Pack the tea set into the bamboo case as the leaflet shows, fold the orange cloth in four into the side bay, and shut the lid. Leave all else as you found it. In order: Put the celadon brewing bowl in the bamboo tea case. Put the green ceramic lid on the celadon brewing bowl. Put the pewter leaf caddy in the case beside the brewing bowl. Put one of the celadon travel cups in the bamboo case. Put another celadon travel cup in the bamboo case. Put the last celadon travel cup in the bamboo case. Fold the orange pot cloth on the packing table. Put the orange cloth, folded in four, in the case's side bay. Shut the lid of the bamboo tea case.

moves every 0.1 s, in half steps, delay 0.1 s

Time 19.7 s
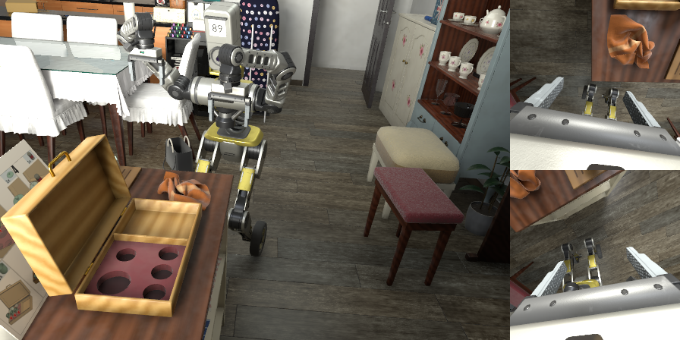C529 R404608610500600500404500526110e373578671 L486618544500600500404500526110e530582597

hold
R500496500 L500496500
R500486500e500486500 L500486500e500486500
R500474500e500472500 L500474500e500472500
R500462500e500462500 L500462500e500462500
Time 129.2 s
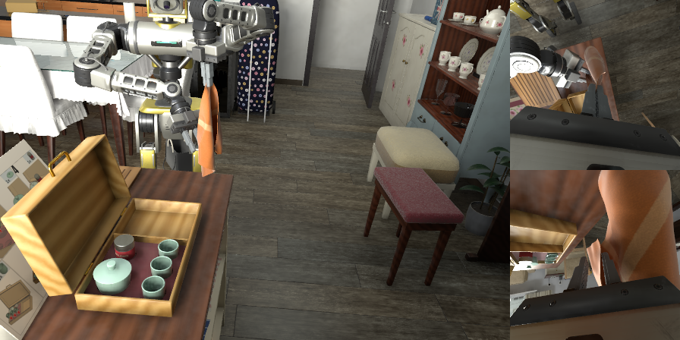C529 R462638529546566441579500562026e366590568 L469586536506599509585500448002e508544589

R500500500500500500497
hold
R500500500500500500497
hold
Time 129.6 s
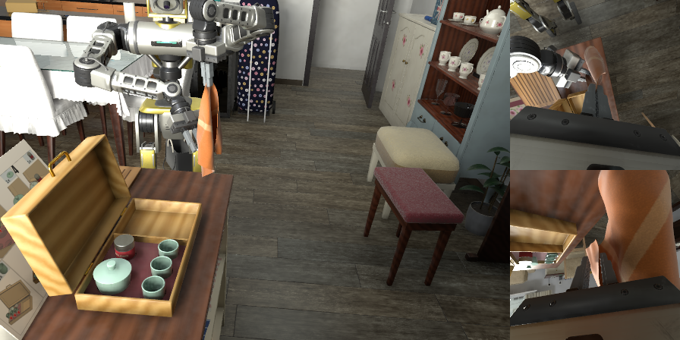C529 R462638529546566441579500562020e366590568 L469586536506599509585500448002e508544589

R500500500500500500497
hold
R500500500500500500497
hold
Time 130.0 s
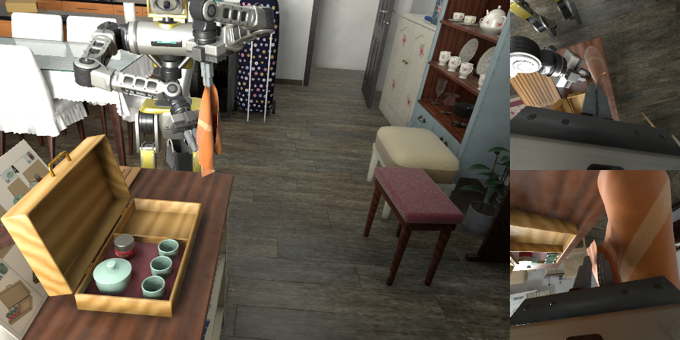C529 R462638529546566441579500562014e366590568 L469586536506599509585500448002e508544589

R500500500500500500497
hold
R500500500500500500497
hold
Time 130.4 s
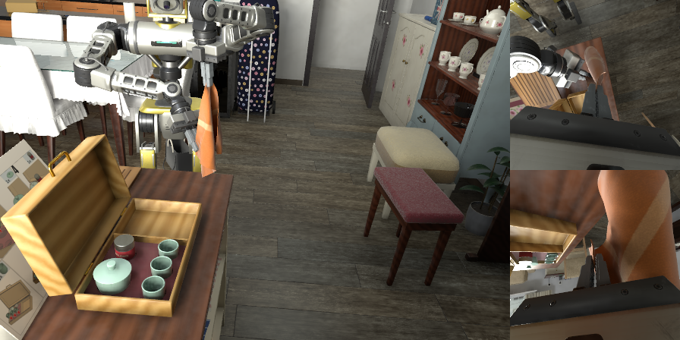C529 R462638529546566441579500562006e366590568 L469586536506599509585500448002e508544589

hold
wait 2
R476496524504492515509 L511506520499514508500
R449492548509482530500 L523514543498530514500
R437486562512476539509 L529518554497538518500
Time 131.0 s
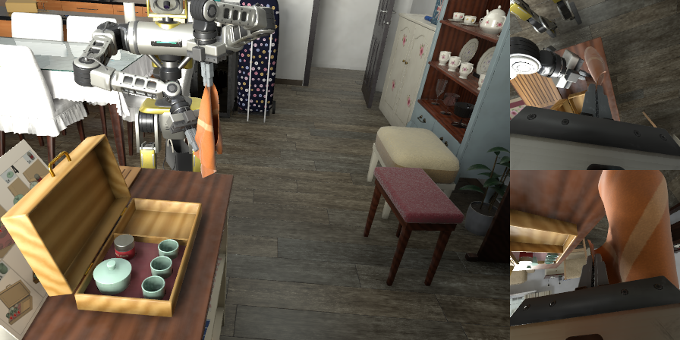C529 R460638531545569443577502563002e365588568 L470586538504600508583501444002e510545590

R434484566513474541500 L527522555497542518500
R432480567515474541500 L525528555497542518500
R433476570518472540500 L525532555495542517500
R437470570520470538500e479442503 L523534555495542517500
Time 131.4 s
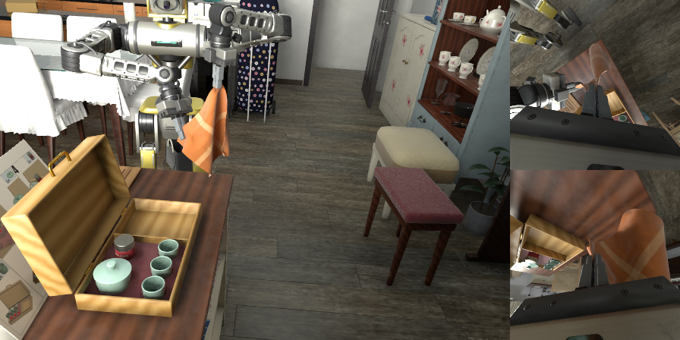C529 R445633546530586459559517579002e356574567 L476592551492600505559509420002e529553603

R441468571520470536500 L519538554493542517500
R443464571520468536500 L515542553491542517500e547532559
R447460570523468534500 L511546553491540517500
R455462561522472528500 L508542546491536515500
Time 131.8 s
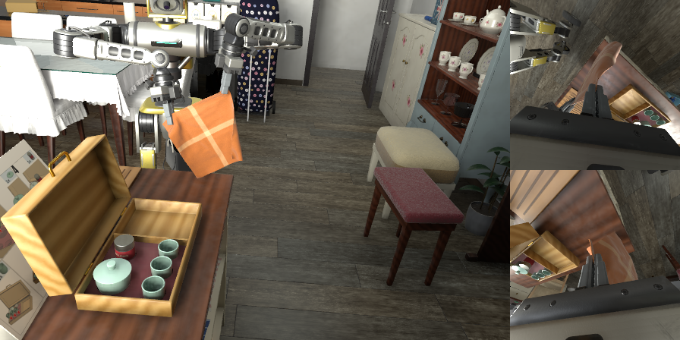C529 R433626561514596477535517592002e353564567 L480600563480598503530509405002e540560615

R465466553518476523500 L506538538492530511500
R470470546517478521500 L504534533492526509500
R472470544517480519500 L502534533492524509500
R475470542517482517500 L503534531492524509500
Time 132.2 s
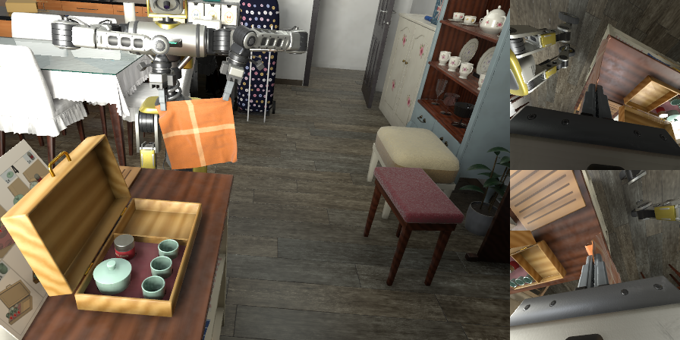C529 R426620571502599490518510598002e354560568 L480608570473596502510505401002e543565622

R475472538515482517500 L504532527493522507500
R484482524510488512500 L503520517495514503500
R492494509 L505508505498504500500
hold
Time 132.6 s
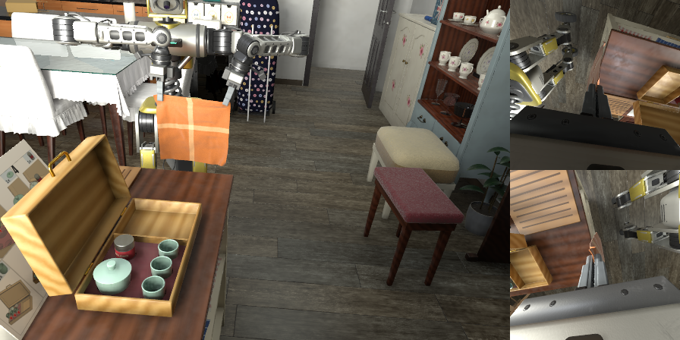C529 R422614579493600499505501600002e355558568 L480614576467594502495500400002e546569629

L505500497
hold
hold
hold
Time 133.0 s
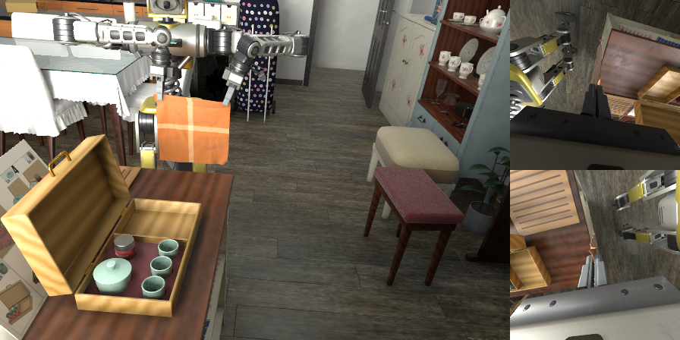C529 R422614579492600500505500600002e355558568 L480614576467594502494500400002e546569629

hold
hold
hold
hold
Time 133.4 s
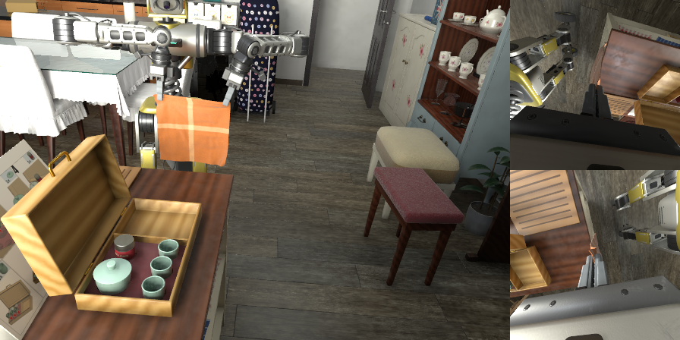C529 R422614579492600500505500600002e355558568 L480614576467594502494500400002e546569629

hold
hold
hold
hold
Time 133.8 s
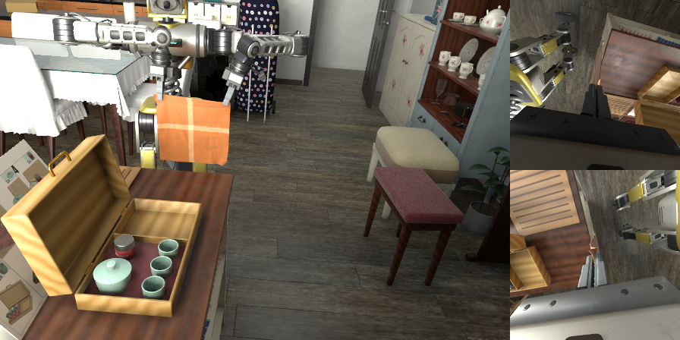C529 R422614579492600500505500600002e355558568 L480614576467594502494500400002e546569629

hold
hold
hold
hold
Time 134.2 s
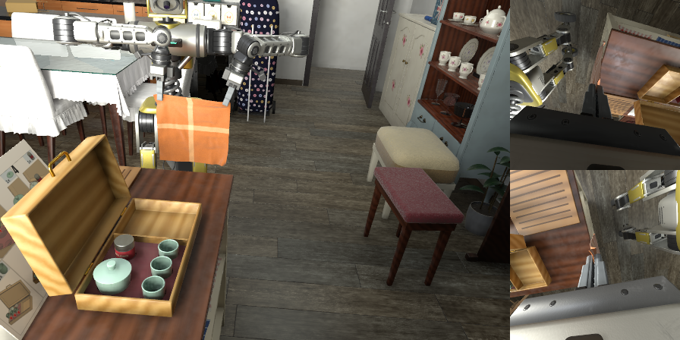C529 R422614579492600500505500600002e355558568 L480614576467594502494500400002e546569629

hold
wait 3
R500532500504502501490 L509528497505498497500
R502564502506502499500 L511556498507498497500
R504582501508500499500 L513572498509498497500
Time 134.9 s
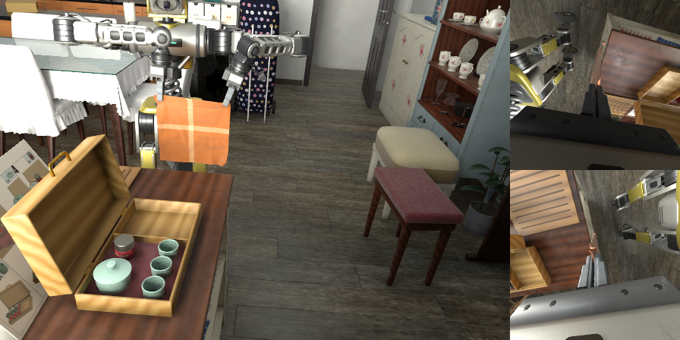C529 R422616579492600501505499600002e355559568 L480616577467594502494501400002e546569629

R502586500508500501500 L513574498509498495500
R503586496508502501500 L513578494507500495500
R500584488506502501500 L513576486505498497500e494512479
R497578469502500500500 L510570467e489508468
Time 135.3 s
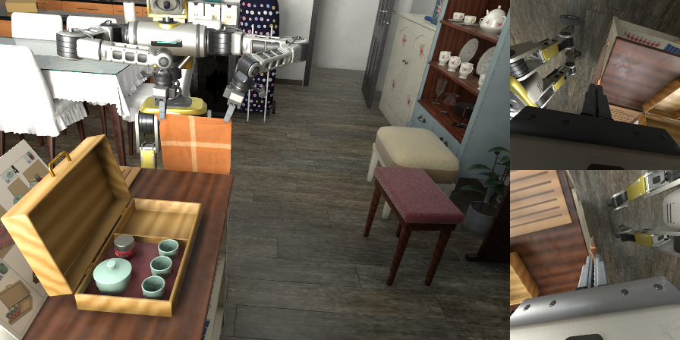C529 R423634579492599507505493600002e357570567 L482632576468594508494506400002e546573627

R496568451496500499500 L507562446497498495500
R493556434492500501500 L506554430492500497500
R491546423487500502500 L505544422488500498500
R491540419487502502500 L504538416486498498500
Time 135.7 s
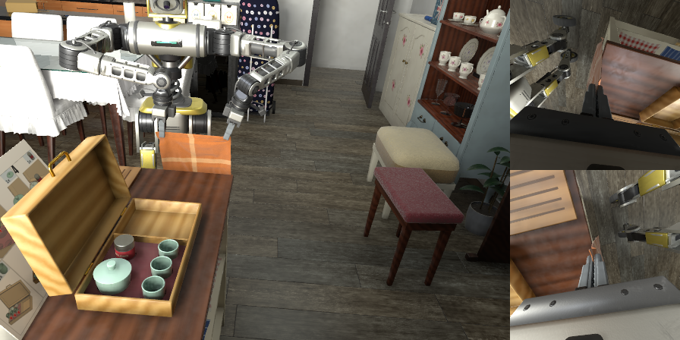C529 R423649568493600505505496600002e357578567 L482646565467594506494504400002e541577616

R492536417487502502500 L505534414487498496500
R490532415487500502500 L505530414489498496500
R490526415485500504500 L504522416488498498500
R490516417485500504500 L502514415486498498500
